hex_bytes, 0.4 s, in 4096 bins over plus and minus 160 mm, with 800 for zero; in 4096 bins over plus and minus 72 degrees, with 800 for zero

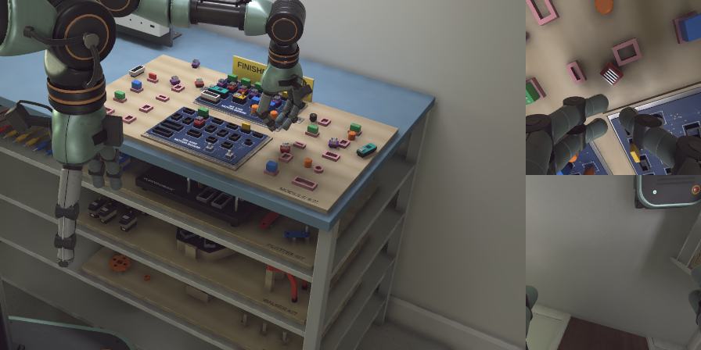R -173 516 676, 0 100 0, 13 0 99, 126, tips 0 -75 146, 12 74 147, -12 74 147. L 79 727 1295, 1 99 12, -82 8 -57, 9, tips 0 13 145, 12 -12 146, -12 -12 146. Base. Camera 1584, 4 55 83, 100 -6 0

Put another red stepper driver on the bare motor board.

8008008008008008000008008008008008008008008008008C17B08BE80A7D1998EE9800800800800800800800800800800800800
